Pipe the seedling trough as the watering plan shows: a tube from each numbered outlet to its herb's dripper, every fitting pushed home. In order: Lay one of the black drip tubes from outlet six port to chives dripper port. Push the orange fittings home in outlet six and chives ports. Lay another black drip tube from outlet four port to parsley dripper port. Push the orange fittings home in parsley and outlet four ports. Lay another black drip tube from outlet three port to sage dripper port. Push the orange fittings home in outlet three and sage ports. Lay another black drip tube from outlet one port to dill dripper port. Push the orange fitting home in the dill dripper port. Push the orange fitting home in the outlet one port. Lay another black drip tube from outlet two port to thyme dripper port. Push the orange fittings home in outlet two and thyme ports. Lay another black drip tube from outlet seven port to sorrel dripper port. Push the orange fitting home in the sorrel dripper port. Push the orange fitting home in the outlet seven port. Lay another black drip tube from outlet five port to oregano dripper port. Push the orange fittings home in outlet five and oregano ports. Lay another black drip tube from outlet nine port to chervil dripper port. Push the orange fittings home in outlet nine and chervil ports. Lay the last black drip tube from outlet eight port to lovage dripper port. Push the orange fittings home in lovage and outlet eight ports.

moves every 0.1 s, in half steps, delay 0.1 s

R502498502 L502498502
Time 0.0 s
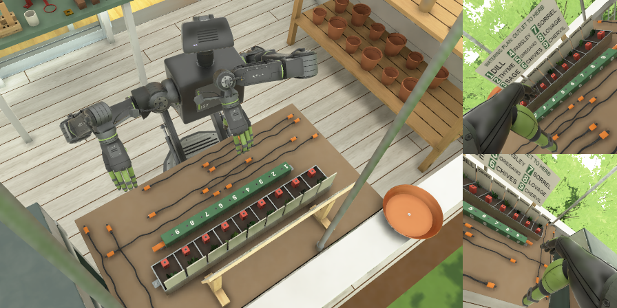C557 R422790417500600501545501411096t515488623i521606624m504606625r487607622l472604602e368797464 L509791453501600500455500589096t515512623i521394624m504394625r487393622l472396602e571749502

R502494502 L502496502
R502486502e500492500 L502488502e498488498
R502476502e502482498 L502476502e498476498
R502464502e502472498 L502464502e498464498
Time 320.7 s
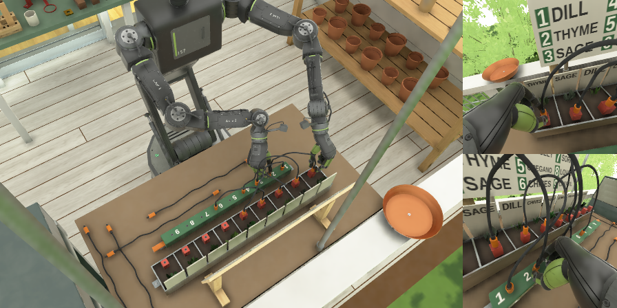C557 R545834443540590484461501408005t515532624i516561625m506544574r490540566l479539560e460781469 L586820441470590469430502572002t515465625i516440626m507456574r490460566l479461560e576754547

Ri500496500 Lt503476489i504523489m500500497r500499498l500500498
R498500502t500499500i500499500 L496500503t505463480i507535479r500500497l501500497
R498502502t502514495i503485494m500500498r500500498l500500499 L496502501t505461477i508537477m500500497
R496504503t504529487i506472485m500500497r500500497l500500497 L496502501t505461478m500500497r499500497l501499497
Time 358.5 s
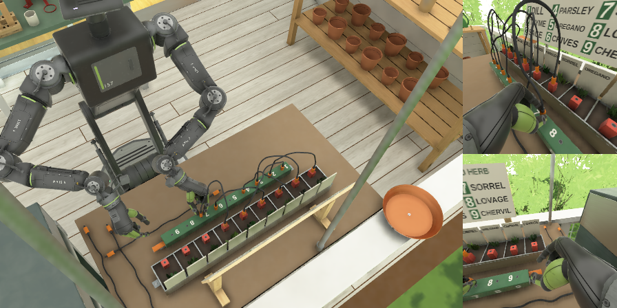C557 R438816379562579506510500400013t515528625i515566626m506544574r490540566l479539559e329773412 L480829398510579439401500484001t515464624i515441626m506455562r490457556l478458551e491780487

hold
Lt501484495
R503498504 L503498504
R505498503 L505496503
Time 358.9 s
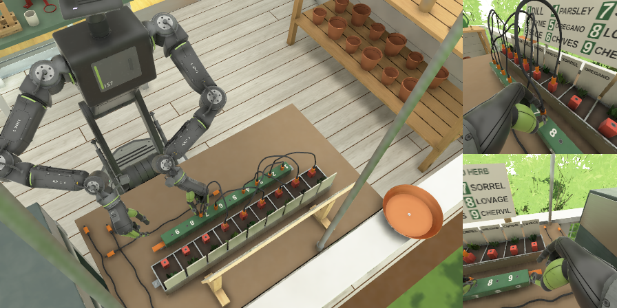C557 R438816379562579506510500400013t515528625i515566626m506544574r490540566l479539559e329773412 L480829398510579439401500484001t516464624i517441627m506454562r490457556l478458551e491780487

L503496504
hold
hold
L501502504512500500500
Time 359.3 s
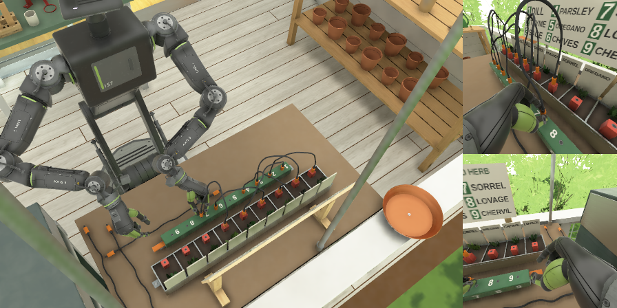C557 R438816379562579506510500400013t515528625i515566626m506544574r490540566l479539559e330773412 L481829398510579439401500484001t516464624i517441627m506454562r490457556l478458551e491780487

L501506504524500500500
L498506502518500501500
L498506502
L500506502
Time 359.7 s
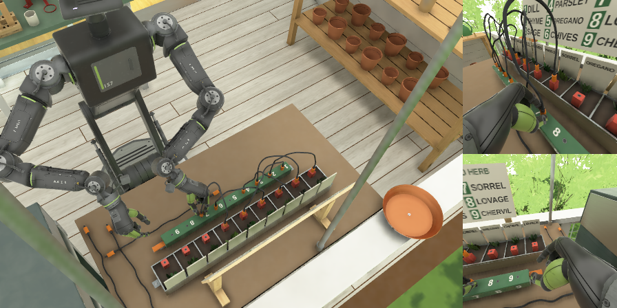C557 R438816379562579506510500400013t515528625i515566626m506544574r490540566l479539559e330773412 L481831399510586449401502484001t516464624i517441627m506454562r490457556l478458551e489779485

L501504504
L501502504
hold
hold
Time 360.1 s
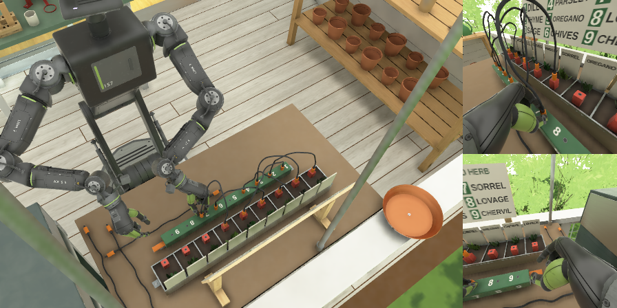C557 R438816379562579506510500400013t515528625i515566626m506544574r490540566l479539559e330773412 L481832399510585449401502484001t516464624i517441627m506454562r490457556l478458551e488780485

hold
L500502502
L498506502t502482493i502519492
Lt502479492i503522491m500501501
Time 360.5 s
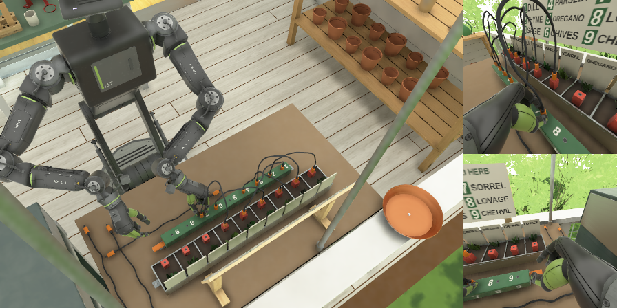C557 R438816379562579506510500400013t515528625i515566626m506544574r490540566l479539559e330773412 L481832399510585449401502483001t516464624i517441627m506454562r490457556l478458551e488780485

Lt502476490i503525489
Lt502474488i501528487
Lt503471486i496529485
Lt507470486i502531484
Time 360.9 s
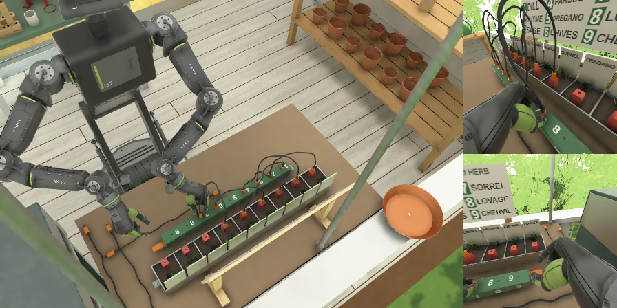C557 R438816379562579506510500400013t515528625i515566626m506544574r490540566l479539559e330773412 L480832399510585449401502484000t514463624i517442626m506455563r490457556l478458551e488780485

Lt507470486i504531485
L501502504i505530485
hold
hold
